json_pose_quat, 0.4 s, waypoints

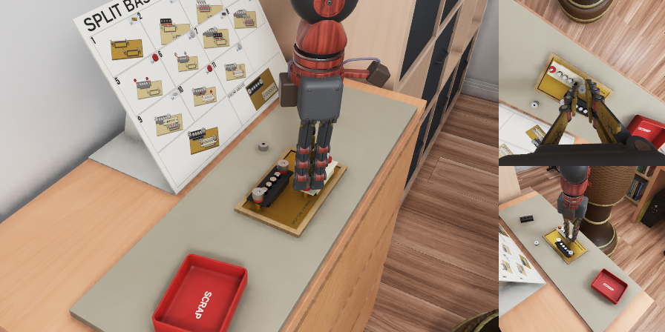R 598 208 846, 0 0 -100, -41 91 0, 15. Camera 481 786 1335, 26 -73 -63, -94 -34 0
{"arm": {"position": [0.598, 0.208, 0.846], "rotation": [0.000, 0.209, -0.978, 0.002], "gripper": 0.015}}

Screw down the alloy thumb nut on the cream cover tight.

{"arm": {"position": [0.598, 0.209, 0.847], "rotation": [0.002, -0.271, -0.963, 0.004], "gripper": 0.009}}
